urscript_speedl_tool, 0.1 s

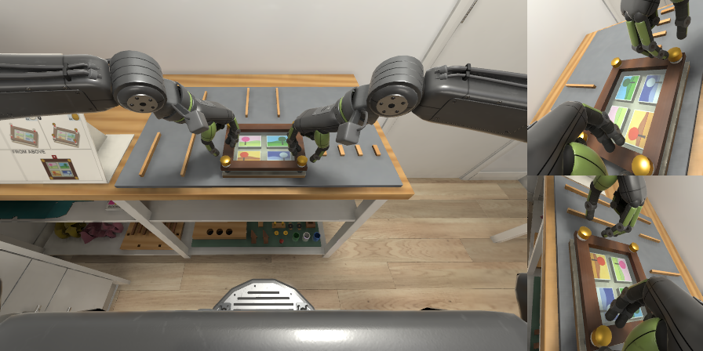R 99 359 326, 0 100 -1, -80 1 60, 29, tips 15 25 125, 24 69 125, 6 69 125, -10 40 66, -22 39 60. L -98 354 344, 0 100 -1, -68 -1 -74, 29, tips 15 -24 124, 24 -69 125, 6 -69 125, -10 -41 66, -22 -38 59. Base. Head 0 54. Camera 455, 0 81 59, 100 0 0

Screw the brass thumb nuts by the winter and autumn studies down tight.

speedl(in_tool([0.000, 0.000, 0.000, 0.00, 0.00, 0.00]), a=5) # right
rq_move(179) # right
set_thumb([0.000, 0.000, 0.000]) # right
set_index([0.000, 0.000, 0.000]) # right
set_middle([0.000, 0.000, 0.000]) # right
set_ring([0.000, 0.000, 0.000]) # right
set_little([0.000, 0.000, 0.000]) # right
speedl(in_tool([0.023, 0.022, 0.017, 0.08, 0.05, -0.74]), a=5) # left
rq_move(177) # left
set_thumb([0.000, 0.000, 0.000]) # left
set_index([0.000, 0.000, 0.000]) # left
set_middle([0.000, 0.000, 0.000]) # left
set_ring([0.000, 0.000, 0.000]) # left
set_little([0.000, 0.000, 0.000]) # left
set_base([0.000, 0.000, 0.00])
set_head([0.00, 0.00])
